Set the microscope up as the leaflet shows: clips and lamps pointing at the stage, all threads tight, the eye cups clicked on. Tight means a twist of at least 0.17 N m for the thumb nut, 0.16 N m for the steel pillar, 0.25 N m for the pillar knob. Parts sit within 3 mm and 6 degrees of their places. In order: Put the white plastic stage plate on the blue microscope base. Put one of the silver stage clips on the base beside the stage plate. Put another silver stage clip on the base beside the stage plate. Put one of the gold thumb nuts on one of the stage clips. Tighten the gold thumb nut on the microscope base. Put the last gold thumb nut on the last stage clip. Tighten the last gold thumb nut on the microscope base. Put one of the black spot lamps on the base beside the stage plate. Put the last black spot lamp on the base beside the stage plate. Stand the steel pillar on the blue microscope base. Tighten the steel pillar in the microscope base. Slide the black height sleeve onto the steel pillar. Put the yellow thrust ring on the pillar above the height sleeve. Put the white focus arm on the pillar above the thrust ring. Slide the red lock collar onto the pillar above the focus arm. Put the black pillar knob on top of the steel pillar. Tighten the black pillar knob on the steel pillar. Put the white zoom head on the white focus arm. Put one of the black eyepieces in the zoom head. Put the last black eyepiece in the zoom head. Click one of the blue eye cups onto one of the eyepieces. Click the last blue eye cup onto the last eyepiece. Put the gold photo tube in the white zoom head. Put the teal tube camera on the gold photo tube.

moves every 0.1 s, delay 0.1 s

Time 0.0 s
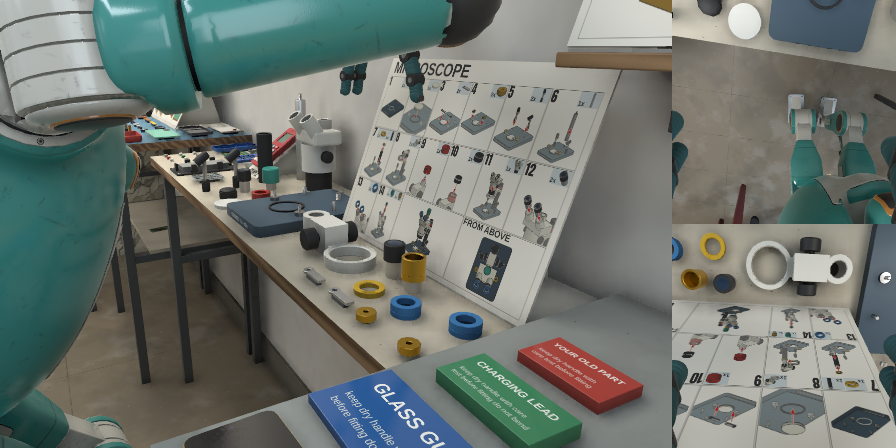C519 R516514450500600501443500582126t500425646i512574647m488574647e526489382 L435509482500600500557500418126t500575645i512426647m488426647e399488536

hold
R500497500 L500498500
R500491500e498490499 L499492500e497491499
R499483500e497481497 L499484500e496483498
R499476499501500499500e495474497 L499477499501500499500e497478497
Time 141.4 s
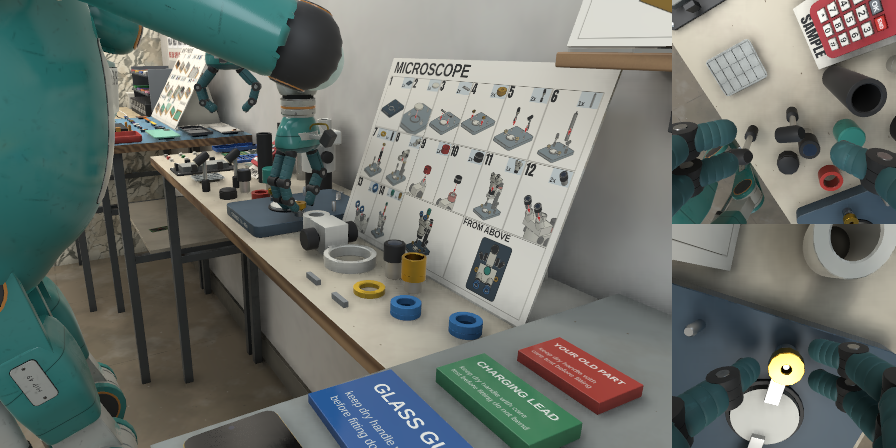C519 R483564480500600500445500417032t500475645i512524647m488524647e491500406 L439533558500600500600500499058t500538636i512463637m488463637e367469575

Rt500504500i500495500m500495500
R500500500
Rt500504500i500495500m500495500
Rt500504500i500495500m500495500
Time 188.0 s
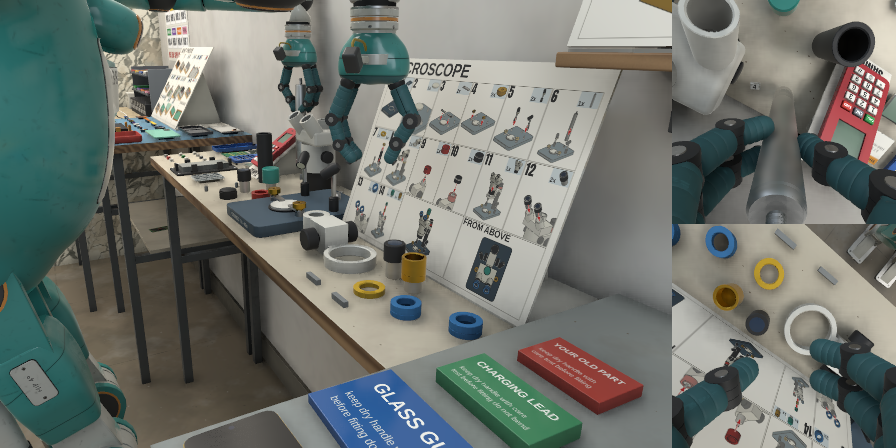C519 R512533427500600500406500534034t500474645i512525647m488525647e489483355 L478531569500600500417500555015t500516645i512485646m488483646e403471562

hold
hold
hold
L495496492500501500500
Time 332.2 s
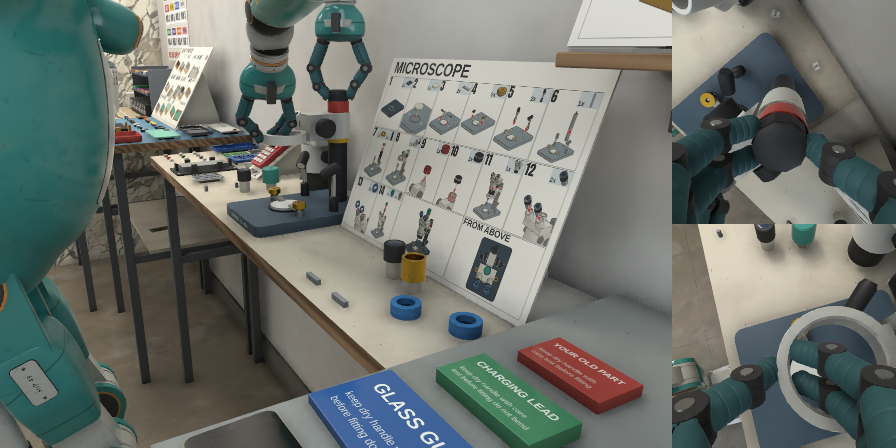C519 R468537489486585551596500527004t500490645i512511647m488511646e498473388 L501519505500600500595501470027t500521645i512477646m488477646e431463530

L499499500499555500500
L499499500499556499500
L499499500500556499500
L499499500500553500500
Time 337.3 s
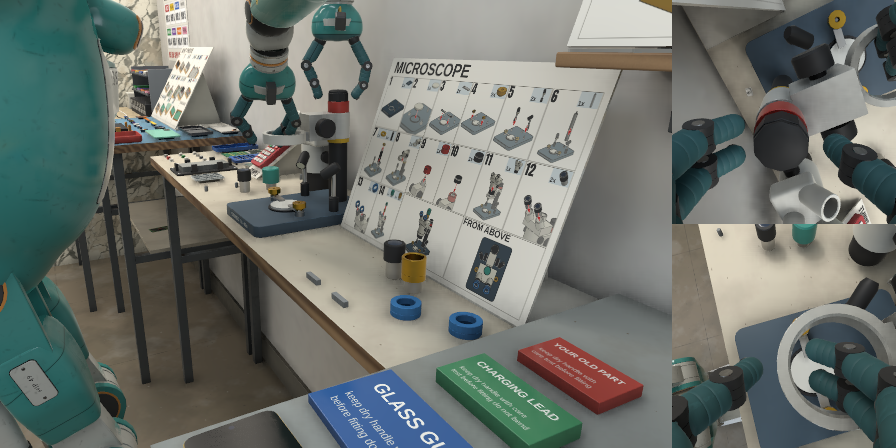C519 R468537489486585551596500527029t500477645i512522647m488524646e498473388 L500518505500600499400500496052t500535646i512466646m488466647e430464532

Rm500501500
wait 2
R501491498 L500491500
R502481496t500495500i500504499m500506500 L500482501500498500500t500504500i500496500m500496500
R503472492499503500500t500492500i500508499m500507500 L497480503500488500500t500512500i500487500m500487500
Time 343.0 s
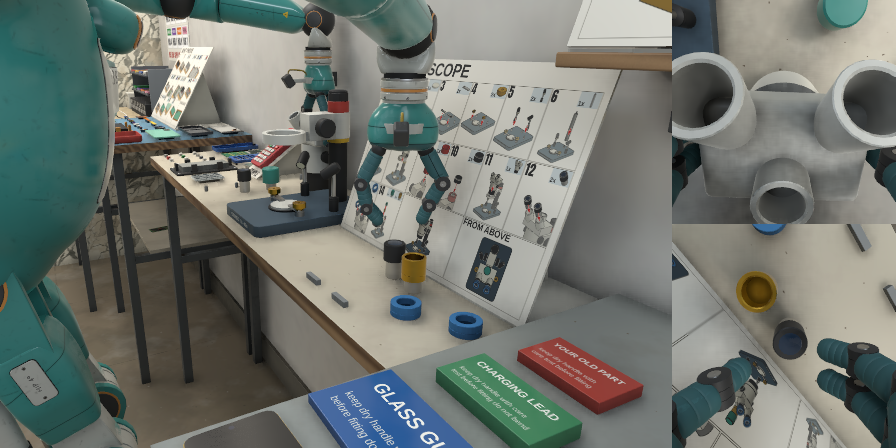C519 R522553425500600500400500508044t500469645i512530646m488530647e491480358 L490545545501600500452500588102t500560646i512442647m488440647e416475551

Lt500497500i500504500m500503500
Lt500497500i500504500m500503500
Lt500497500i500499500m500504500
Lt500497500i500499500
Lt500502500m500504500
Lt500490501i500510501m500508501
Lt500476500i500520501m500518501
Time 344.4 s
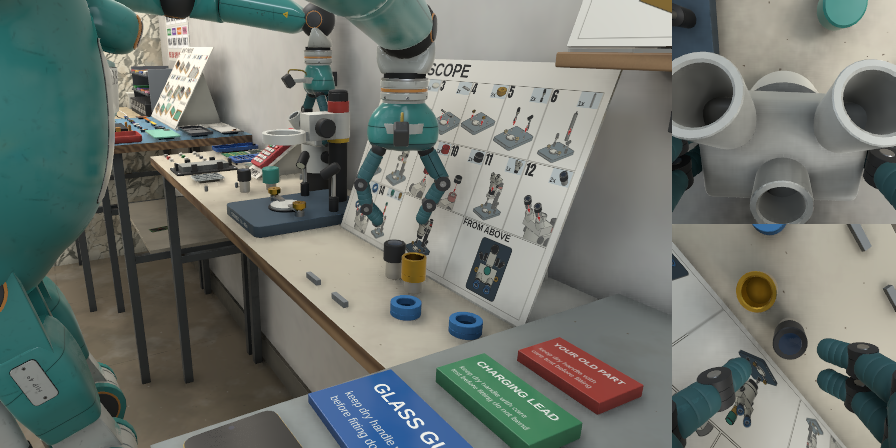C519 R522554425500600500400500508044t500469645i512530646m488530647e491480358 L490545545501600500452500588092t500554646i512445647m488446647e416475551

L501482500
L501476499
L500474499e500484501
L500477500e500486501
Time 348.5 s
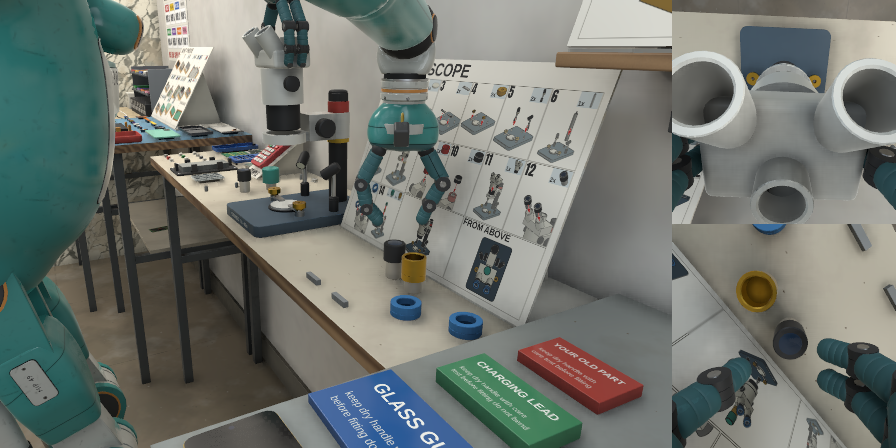C519 R522554425500600500400500508044t500469645i512530646m488530647e491480358 L477504492501600500452500588092t500554646i512445647m488446647e421450543

L500503500
L500502500
hold
hold
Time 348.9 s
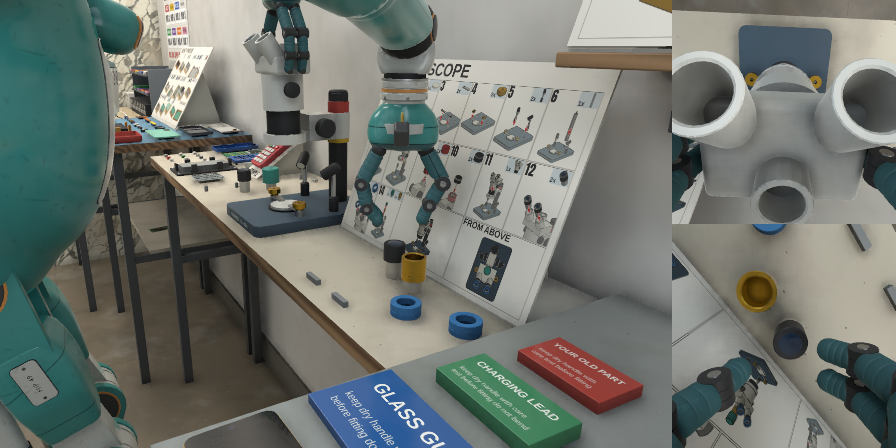C519 R522554425500600500400500508044t500469645i512530646m488530647e491480358 L477506492501600500452500588092t500554646i512445647m488446647e421451543

L499497499
hold
hold
hold
L500504500
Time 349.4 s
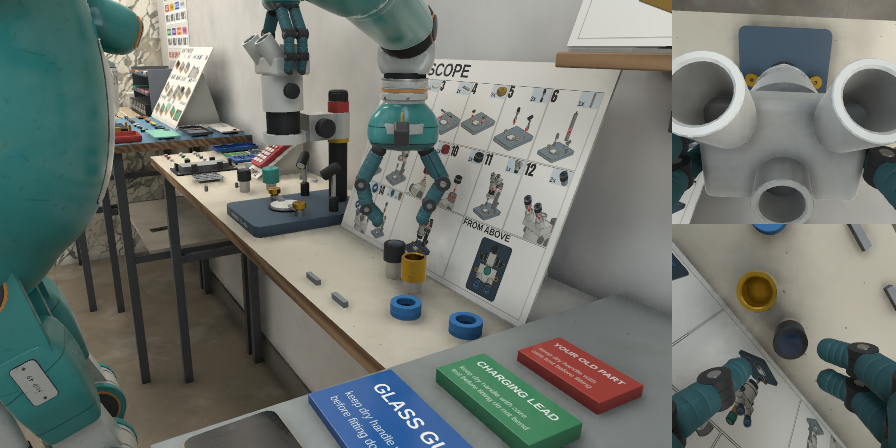C519 R522554425500600500400500508044t500469645i512530646m488530647e491480358 L477506492501600500452500588092t500554646i512445647m488446647e421451543

L500511500
L499515500
L499513500
L499508499
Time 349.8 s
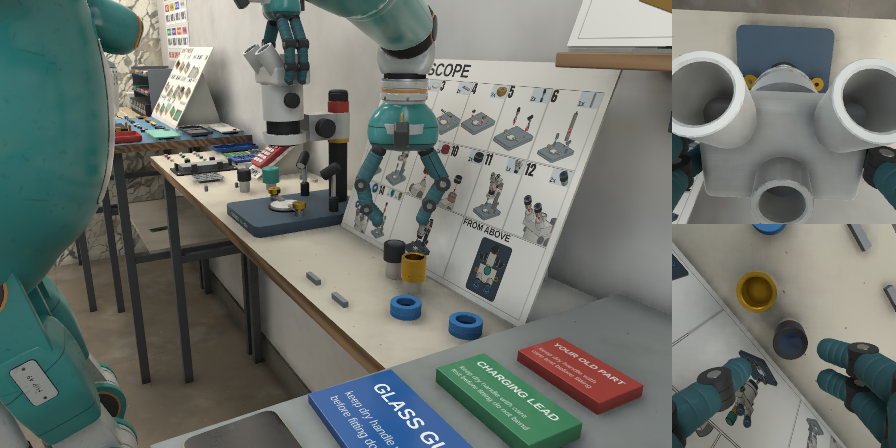C519 R522554425500600500400500508044t500469645i512530646m488530647e491480358 L477511492501600500452500588092t500554646i512445647m488446647e422454543

L500504499
L500503500
L500503500
hold
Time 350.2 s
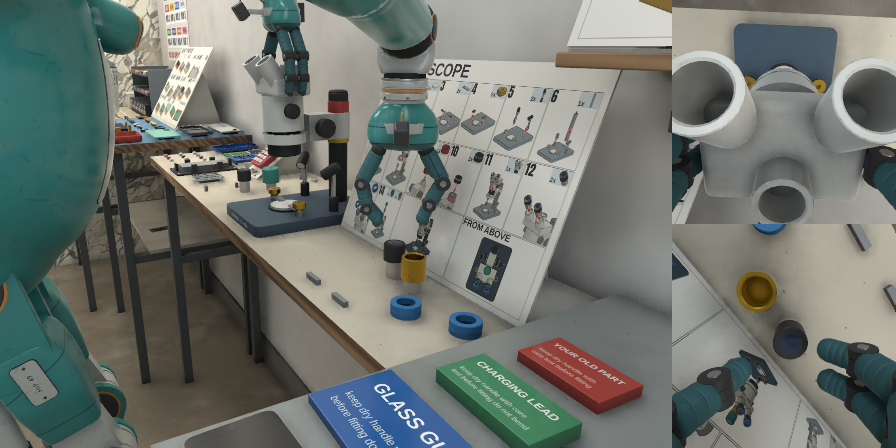C519 R522553425500600500400500508044t500469645i512530646m488530647e491480358 L477515492501600500452500588092t500554646i512445647m488446647e422456543

hold
hold
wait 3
L500500500t500474499i500521500m500521500
Lt500491501i500507501m500507501
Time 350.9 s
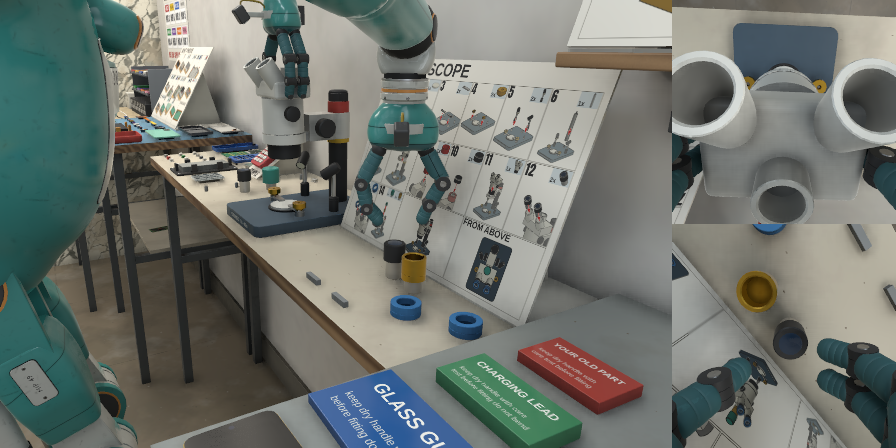C519 R522554425500600500400500508044t500469645i512530646m488530647e491480358 L477516492501600500452500588092t500554646i512445647m488446647e422456543

Lt500501500i500499500m500499500
Lt500502500i500498500m500498500
L499499500t500503500i500497500m500497500
Lt500504500i500496500m500496500
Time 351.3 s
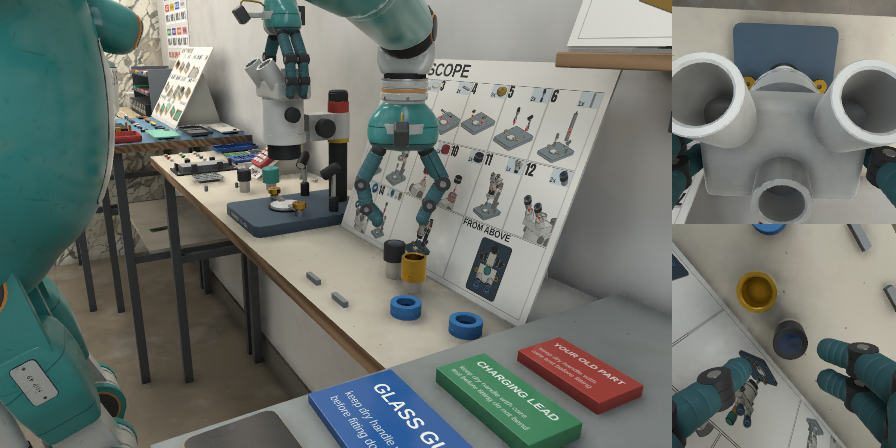C519 R522554425500600500400500508044t500469645i512530646m488530647e491480358 L477516492501600500452500588097t500557646i512443647m488443647e422456543

Lt500511500i500490500m500490500
Lt500509500i500493500m500493500
Lt500505500
hold
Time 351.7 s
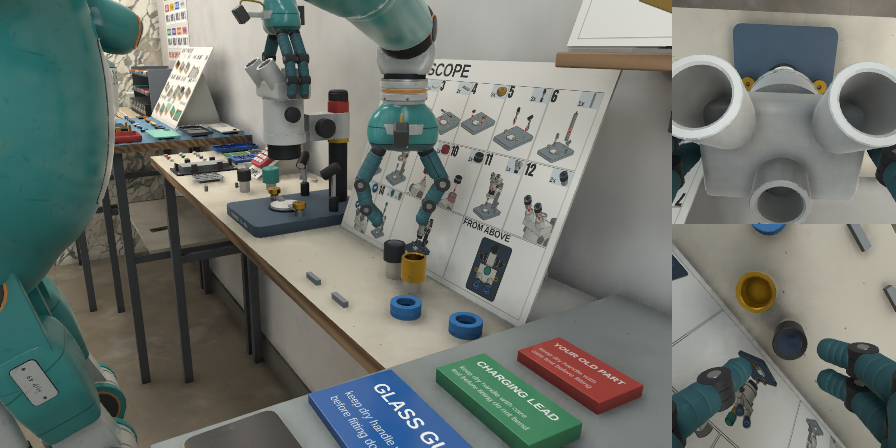C519 R522554425500600500400500508044t500469645i512530646m488530647e491480358 L477516492501600500452500588115t500566646i512435647m488435647e422456543

hold
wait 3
L500495500
L500489500
L500482500
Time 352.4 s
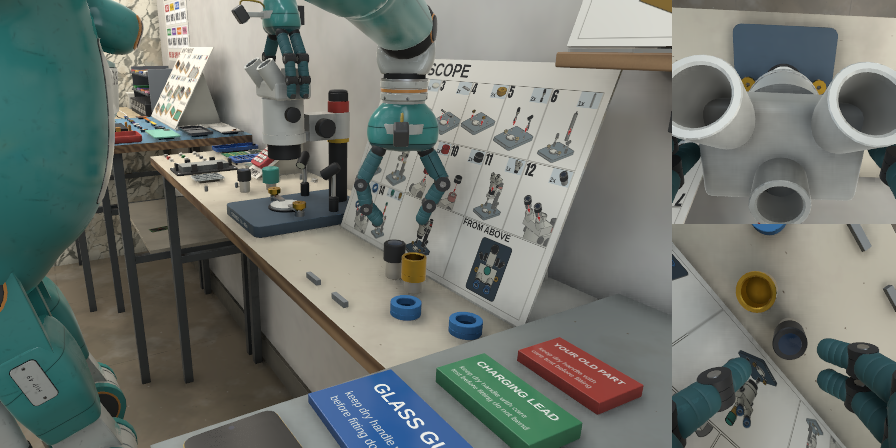C519 R522554425500600500400500508044t500469645i512530646m488530647e491480358 L477515492500600500452500588114t500566646i512435647m488435647e422456543

L500478500
L500473500
L500471502t500496500i500503500m500503500
L496472508t500488500i500511500m500510500
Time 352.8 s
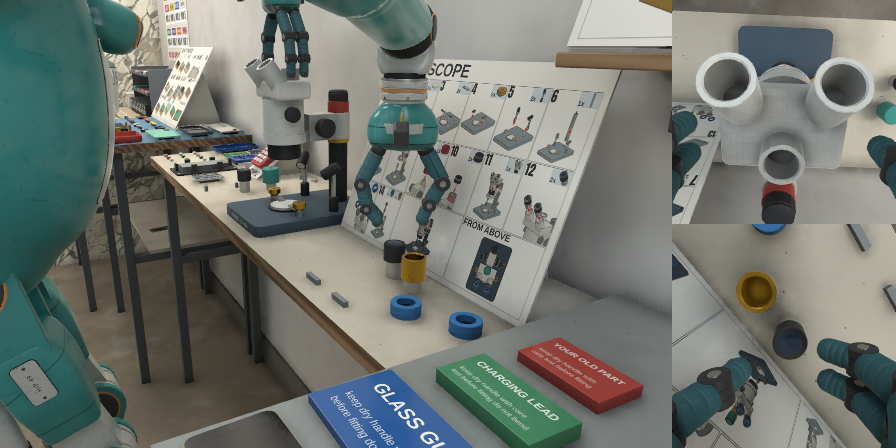C519 R522554425500600500400500508044t500469645i512530646m488530647e491480358 L477506492501600500452501588114t500566646i512435647m488435647e421451543

L492475515500501500500m500510499
L486480524500503500500t500491499i500510499m500510499
L482484532500503500500i500510499m500510499
L480492535500503501500t500496500i500511500m500512500
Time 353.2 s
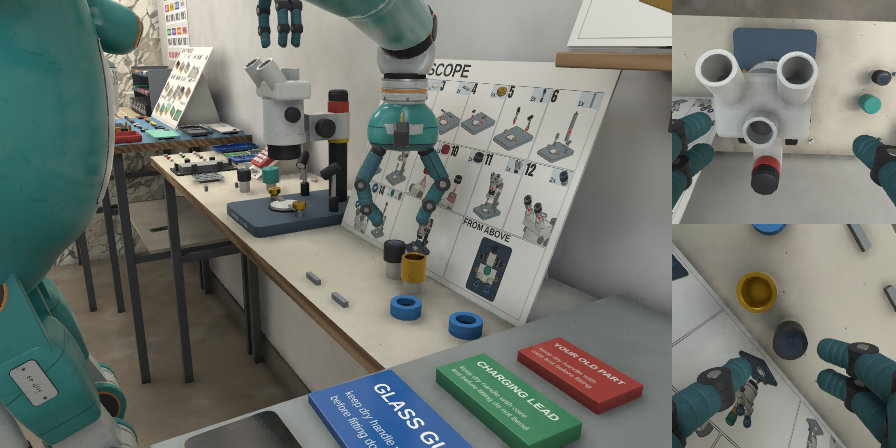C519 R522554425500600500400500508044t500469645i512530646m488530647e491480358 L473495498501600500454501589092t500555646i512445647m488445647e416445547

L479500535500503501500t500495500i500512500m500513500
L479509534500503501500t500493500i500513500m500513500
L480515533501503500500t500492500i500512500m500512500
L482521531501503500500t500492500i500512500m500511500
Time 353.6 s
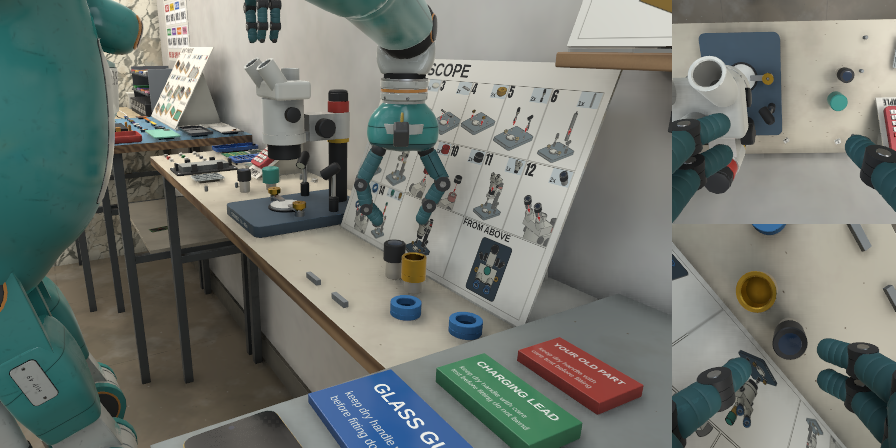C519 R522554425500600500400500508044t500469645i512530646m488530647e491480358 L464494514500600499458501591073t500549645i512459647m488459646e404446558

L484526527500503501500t500492500i500505500m500505500
L487532523500503501500t500491500i500505500m500504500
L490535518500502500500t500492500i500501500m500501500
L491538514500502500500t500493499i500507499m500507499
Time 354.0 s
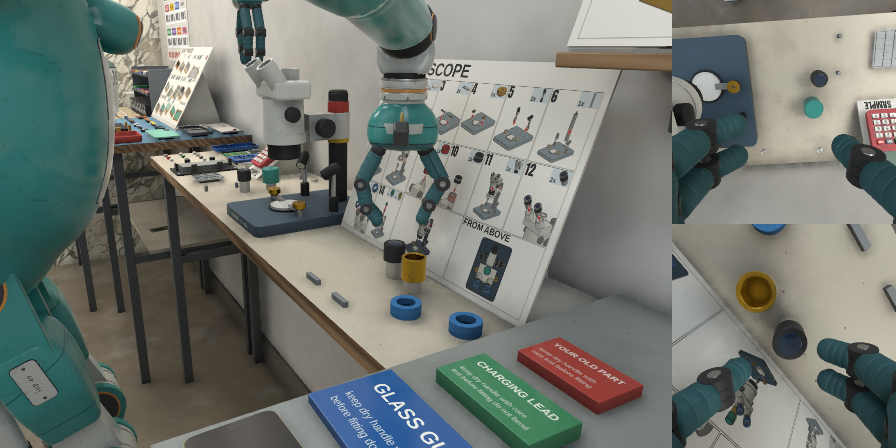C519 R522554425500600500400500508044t500469645i512530646m488530647e491480358 L456506526500600500462500593055t500540645i512468647m488468646e393452566

L493539512t500497500i500501500m500501500
L493540511500501500500t500494499i500504499m500504499
L493540511500501500500t500484497i500510498m500510498e491515505
L493540511500502500500t500498500i500501500m500501500
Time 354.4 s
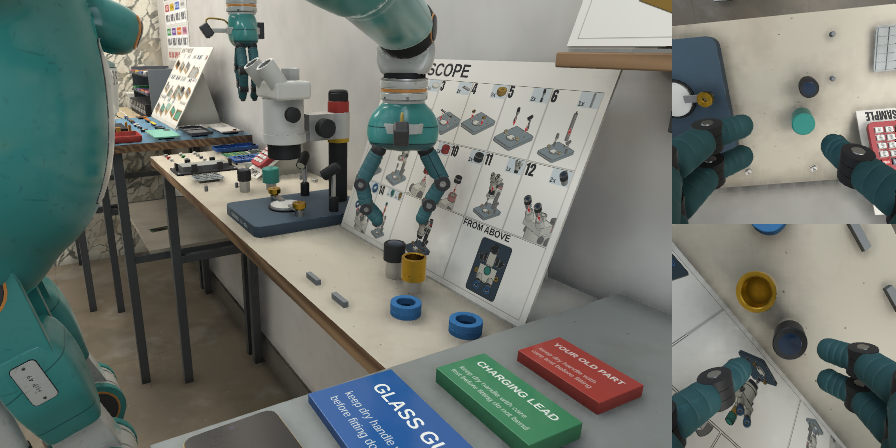C519 R522554425500600500400500508044t500469645i512530646m488530647e491480358 L453523532500600500464500593045t500533645i512472646m488472646e389460569

L494539510t500502501i500496501m500496501
L494538509500501499500
L494535509500502499500
L495529508
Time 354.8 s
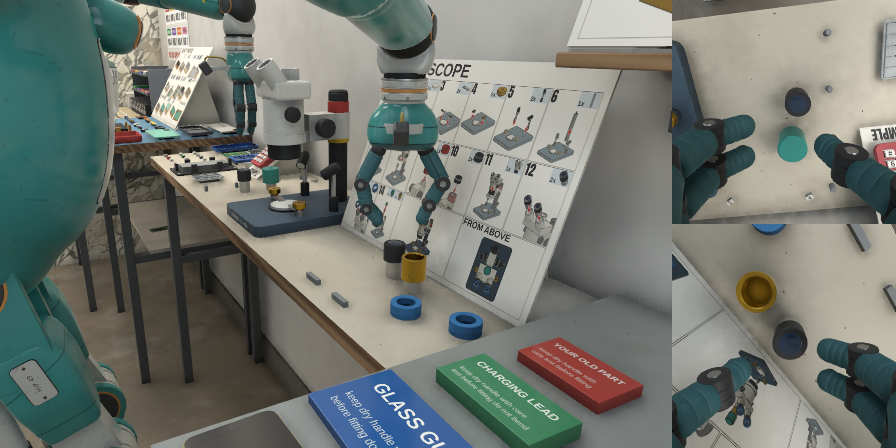C519 R522554425500600500400500508044t500469645i512530646m488530647e491480358 L450541536500600500466500594041t500530645i512472646m488472646e386468571

L496523506
L497516504
L498511503
hold
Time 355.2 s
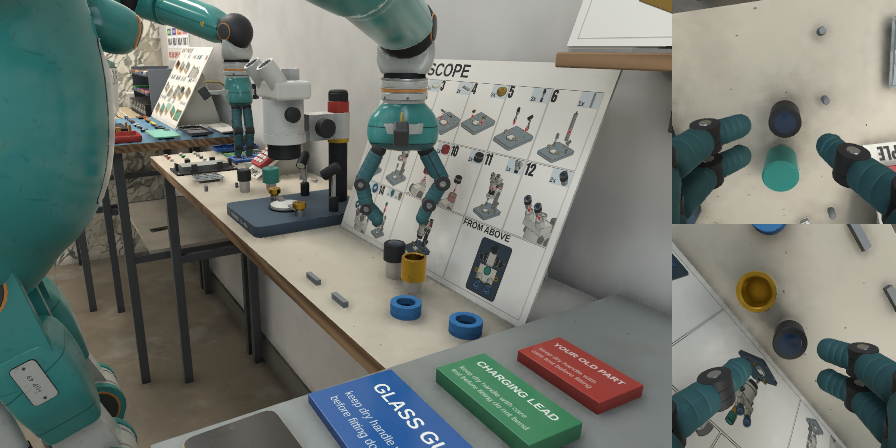C519 R522554425500600500400500508044t500469645i512530646m488530647e491480358 L448552539500600500468500595044t500531645i512470647m488470646e384473571

hold
L500500500
hold
L500501500
L501508501
L502516501500501501500
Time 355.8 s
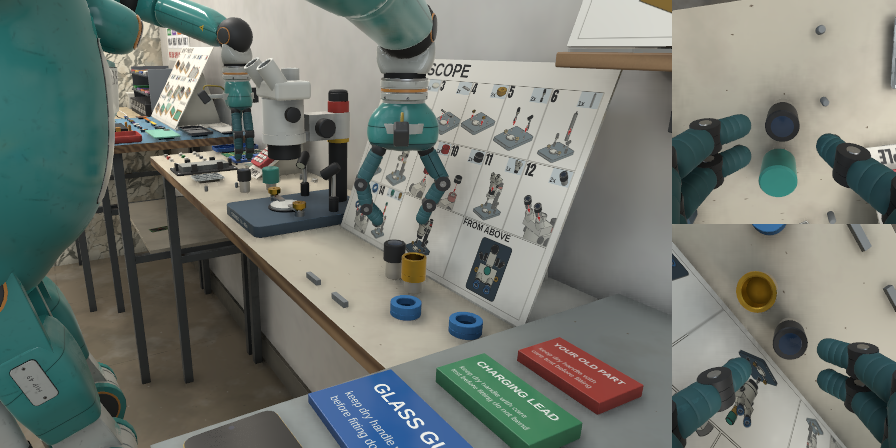C519 R522553425500600500400500508044t500469645i512530646m488530647e491480358 L448553540500600500468500595044t500531645i512470647m488470646e384474571

L501520501
L501521500500500500500
L500517500
L500510500
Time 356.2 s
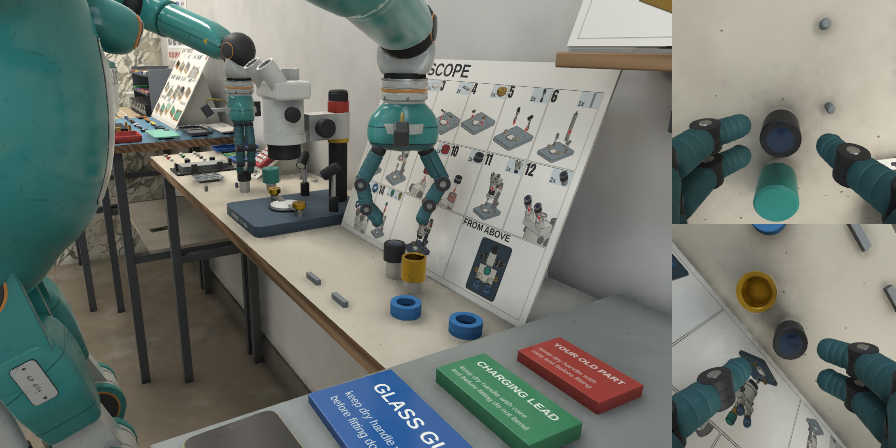C519 R522554425500600500400500508044t500469645i512530646m488530647e491480358 L449561540499600500468500595044t500531645i512470647m488470646e385479570

hold
L500502500
Lt500496500i500504500m500504500
Lt500495500i500505500m500505500
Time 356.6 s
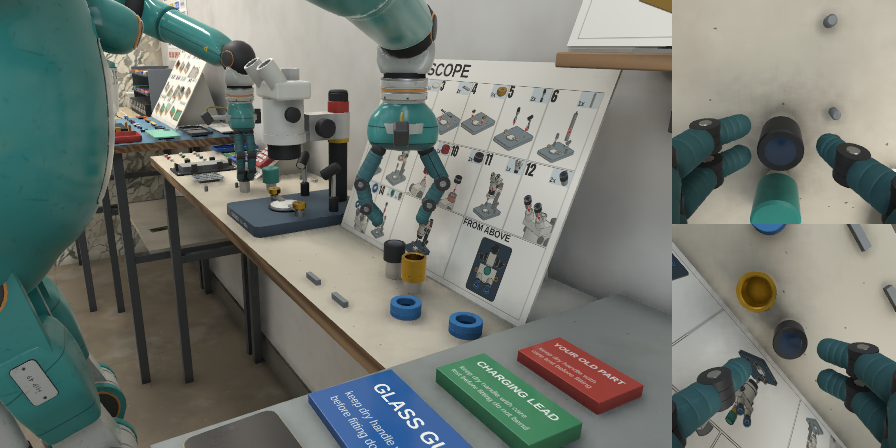C519 R522553425500600500400500508044t500469645i512530646m488530647e491480358 L449564540499600500468500595044t500531645i512470647m488470646e385480570

Li500505500
Lt500495500i500505500m500505500
Lt500495500i500505500m500505500
Lt500495500i500505500
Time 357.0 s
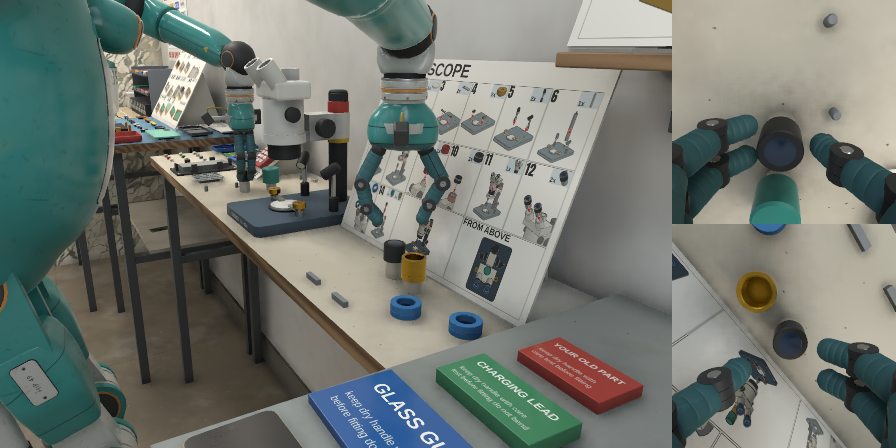C519 R522553425500600500400500508044t500469645i512530646m488530647e491480358 L449564540499600500468500595033t500525645i512475647m488475646e385480570

Lt500495500i500505500m500505500
Lt500495500i500505500m500505500
Lt500501500i500502500m500501500
Lt500490496i500508497m500508497
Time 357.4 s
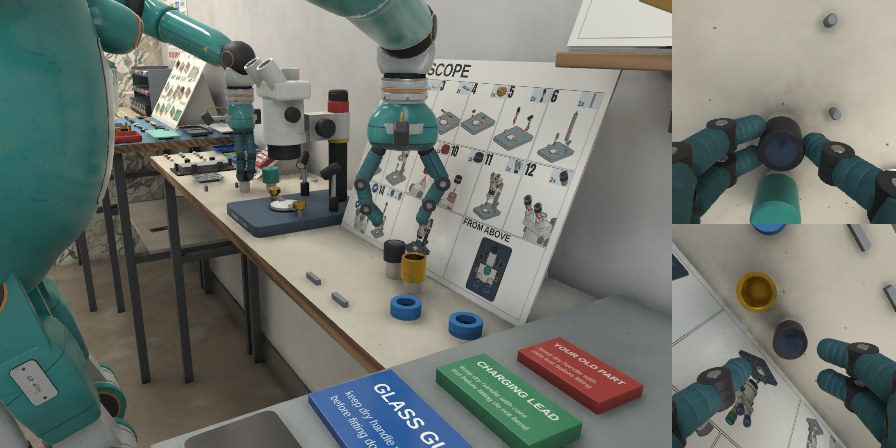C519 R522553425500600500400500508044t500469645i512530646m488530647e491480358 L449564540499600500468500595024t500521646i512480647m488479647e385480570

Lt500478490i500516493m500516494
Lt500470484i500523490m500522490
Lt500472485i500522491
Lt500472486m500522491
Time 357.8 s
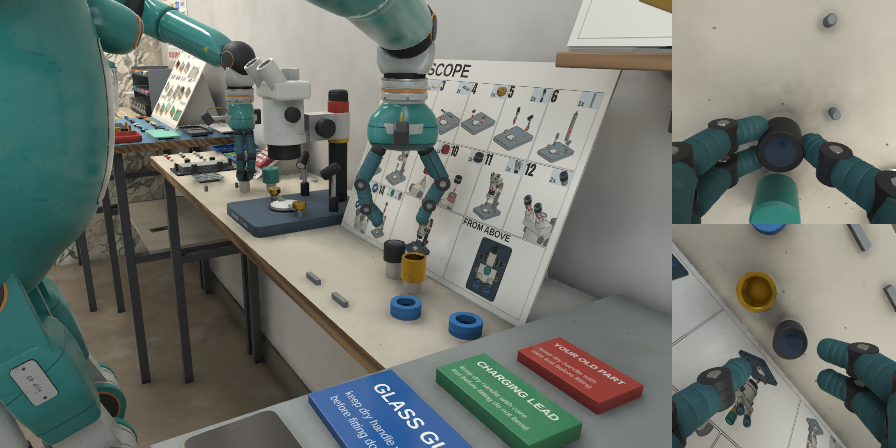C519 R522554425500600500400500508044t500469645i512530646m488530647e491480358 L449564540499600500468500595020t500518644i512482646m488481646e385480570

L500498499
L500494499i500523490
L500488500e500490502
L500481500
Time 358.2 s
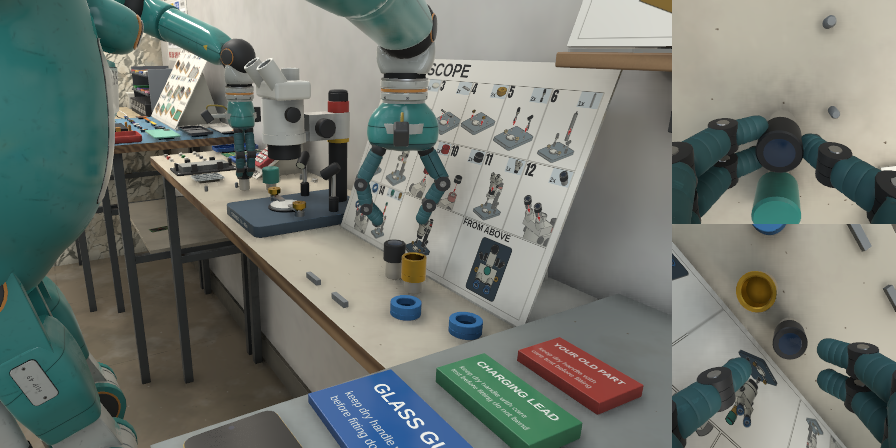C519 R522553425500600500400500508044t500469645i512530646m488530647e491480358 L449562540499600500468500595020t500518644i512482646m488481646e385480570

L500477500
L500480501
L501487501
L500493500
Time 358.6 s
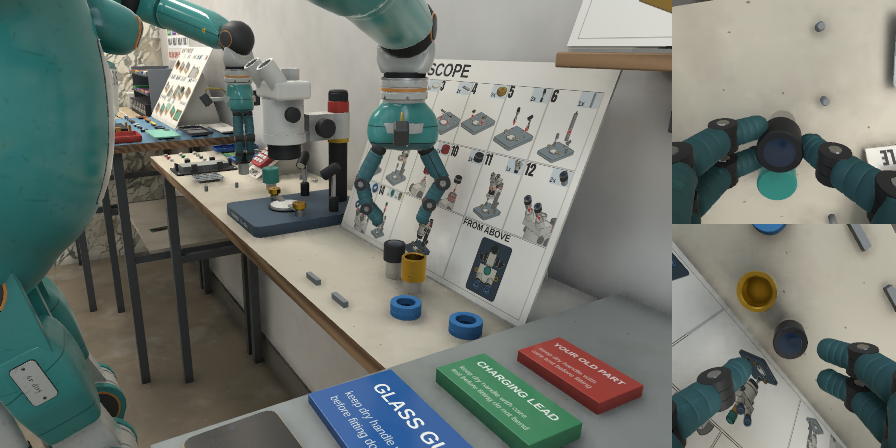C519 R522553425500600500400500508044t500469645i512530646m488530647e491480358 L449554540500600500468500595020t500518644i512482646m488481646e384474571

hold
L500500500
hold
L500499499
L501493496502503500500
L502484491503508500500
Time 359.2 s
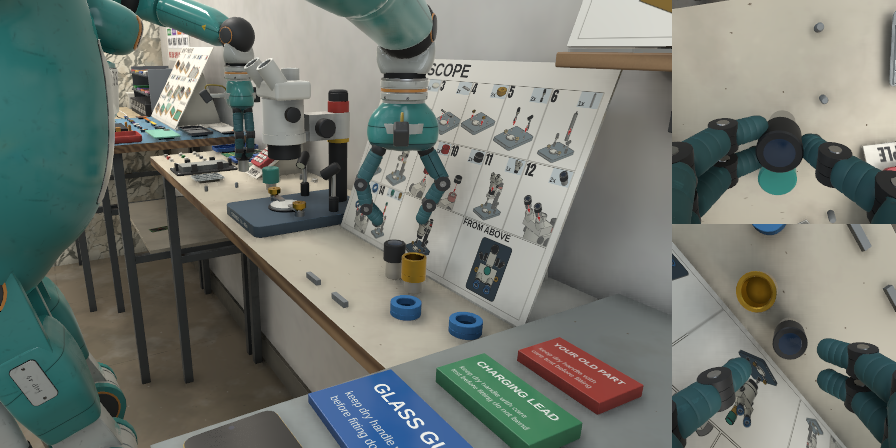C519 R522553425500600500400500508044t500469645i512530646m488530647e491480358 L449553540499600500468500595020t500518644i512482646m488481646e384473571

L503472484505514499500
L503462479507518499500
L503454475508522499500
L504451472509524499500e520470489
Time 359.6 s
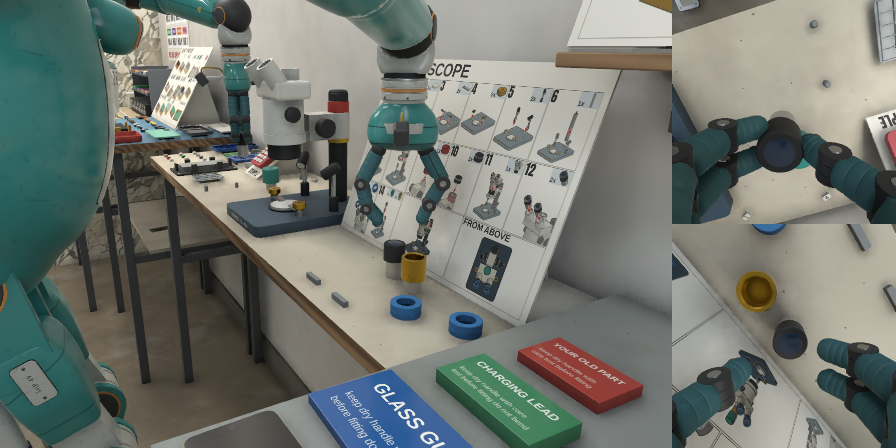C519 R522553425500600500400500508044t500469645i512530646m488530647e491480358 L450541534501600508487493599020t500518644i512482646m488481646e388468570

L504450471510524500500
L504450472510524500500
L504450472509525499500
L504449472509525499500
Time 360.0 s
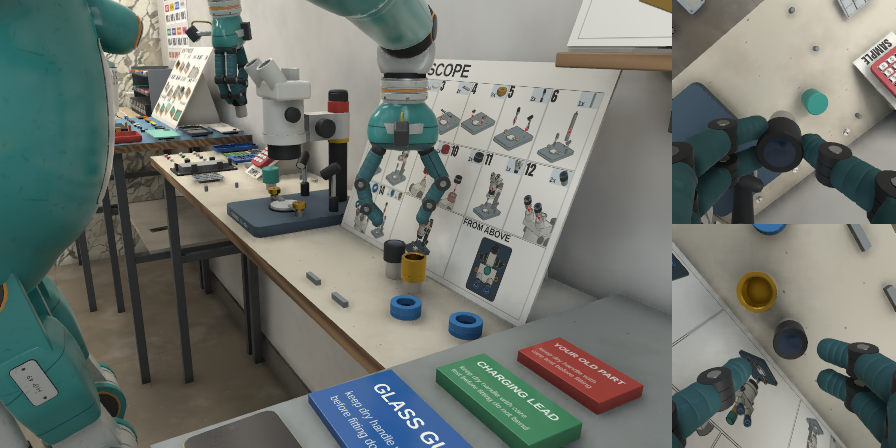C519 R522554425500600500400500508044t500469645i512530646m488530647e491480358 L452519522508598521523478595020t500518644i512482646m488481646e397454564

L503450472510524500500
L503451471510525499500
L504458467510528497500
L505470464510530496500e514476478
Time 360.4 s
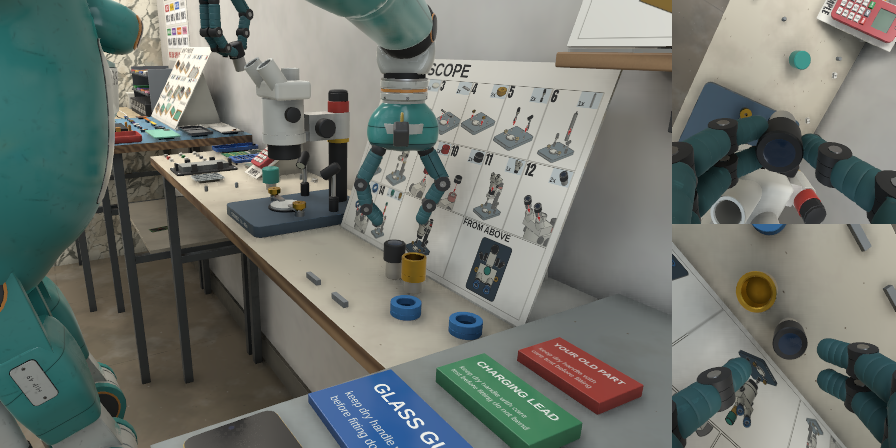C519 R522554425500600500400500508044t500469645i512530646m488530647e491480358 L453496509519593530556464574020t500518644i512482646m488481646e404441556

L504490462509530494500
L503506463507529493500
L503511471505523494500
L502509481503514495500
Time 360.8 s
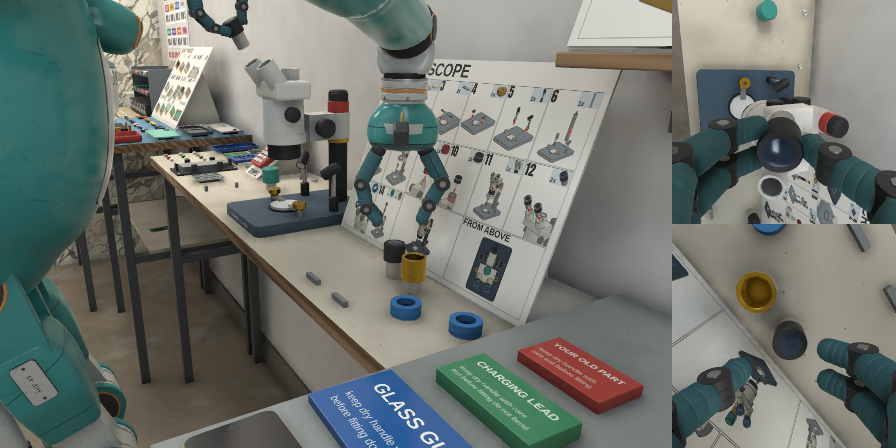C519 R522554425500600500400500508044t500469645i512530646m488530647e491480358 L456490493541586529579450537020t500518644i512482646m488481646e411435547

L501505490501507498500
hold
L500500500499500500500
hold
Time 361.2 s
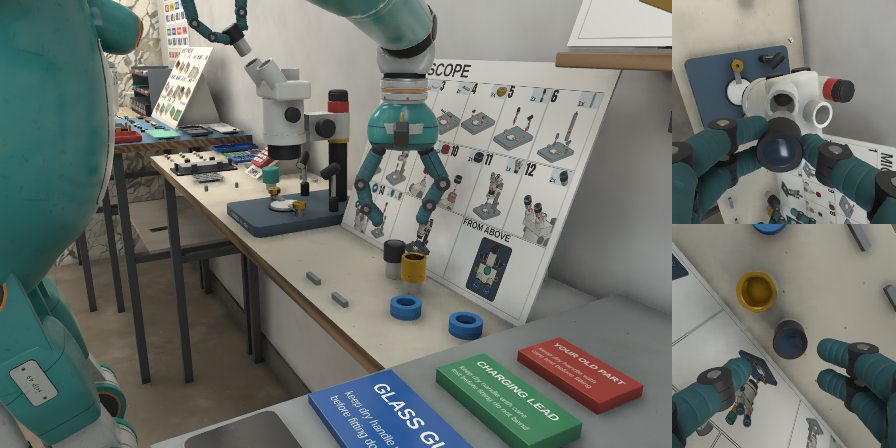C519 R522553425500600500400500508044t500469645i512530646m488530647e491480358 L457493487548584526581446524020t500518644i512482646m488481646e414436545

L500501501
L501504505t500474487
L502508509
L502508509
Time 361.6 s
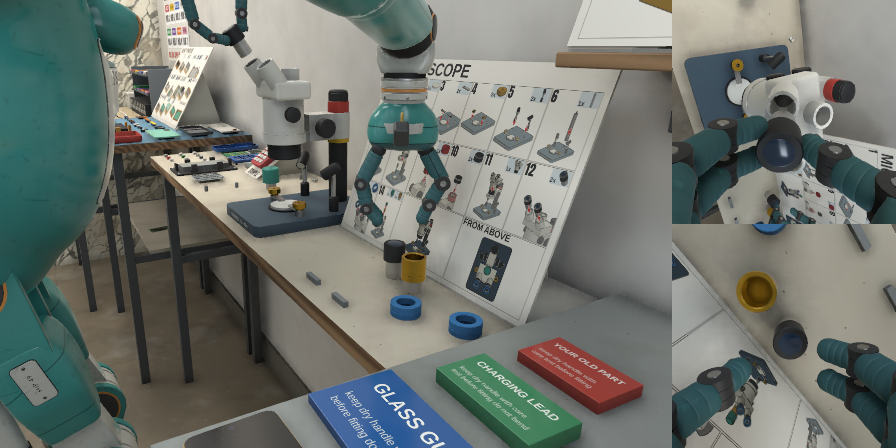C519 R522553425500600500400500508044t500469645i512530646m488530647e491480358 L457493488548584526581446524020t500518644i512482646m488481646e414437546

L502506505
L503505502
L503505501
L503504501
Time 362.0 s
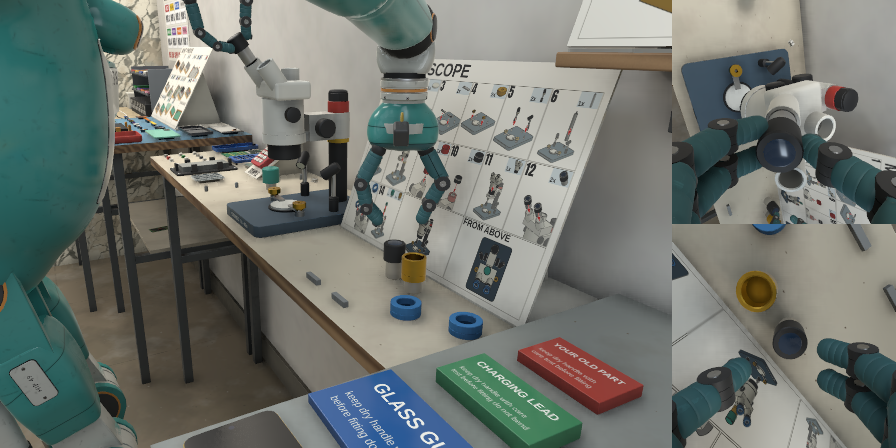C519 R522553425500600500400500508044t500469645i512530646m488530647e491480358 L458496491548584526581446525020t500518644i512482646m488481646e413440548

L502503501
L501502501
hold
hold
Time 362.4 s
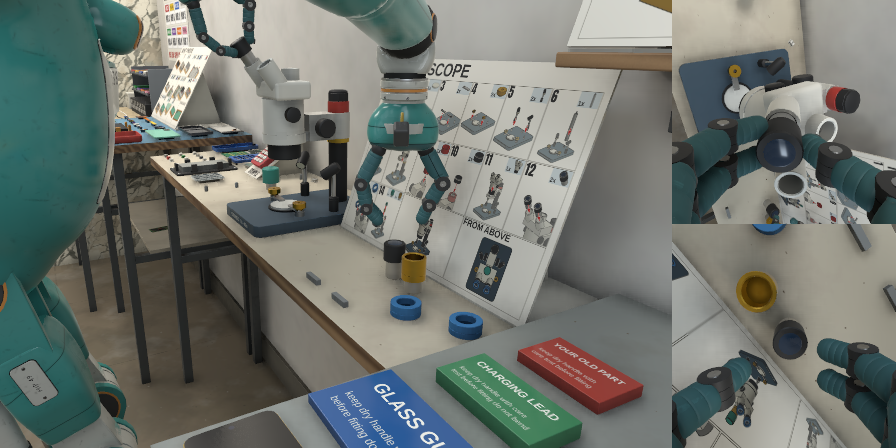C519 R522553425500600500400500508044t500469645i512530646m488530647e491480358 L459498491548584526581446525020t500518644i512482646m488481646e413441548

hold
L503504501
L505508502
L505508503
L504506502
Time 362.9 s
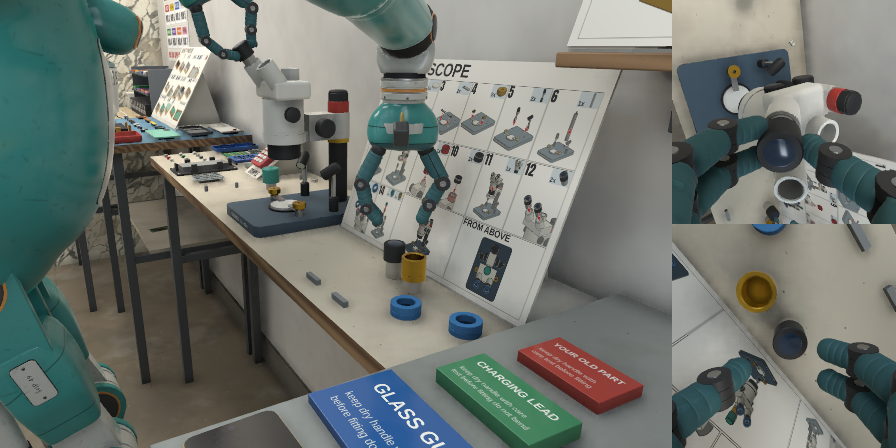C519 R522553425500600500400500508044t500469645i512530646m488530647e491480358 L460500492548584526581447525020t500518644i512482646m488481646e413442549

L503505501
L502504501
L501503501
L501502501
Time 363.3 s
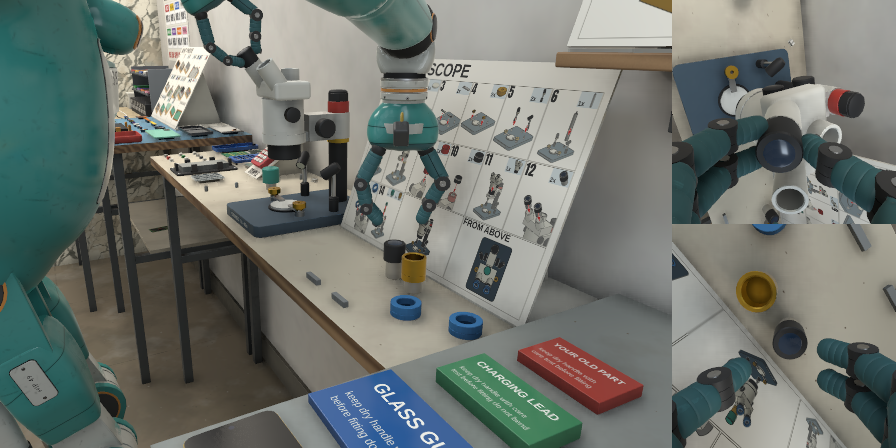C519 R522553425500600500400500508044t500469645i512530646m488530647e491480358 L461502492548584526581446524020t500518644i512482646m488481646e414444549

L501502501500500500500
hold
Lt500474488m500523490
L500501501
L500500500t500480491i500518493m500518493
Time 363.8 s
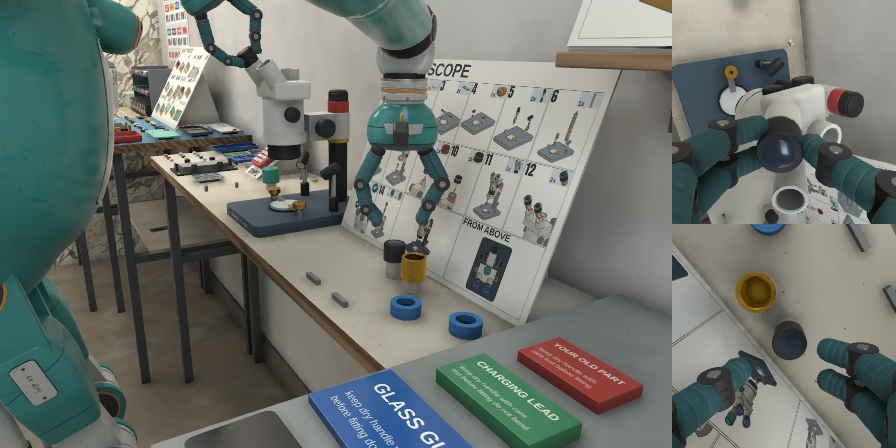C519 R521554425500600500400500508044t500469645i512530646m488530647e491480358 L461502492548584526581446524020t500518644i512482646m488481646e414444549

Lt500493497i500506498m500506498
Lt500501500i500499500m500499500
Lt500502500i500498500m500498500
Lt500503500i500497500m500497500
Lt500504500i500496500m500496500
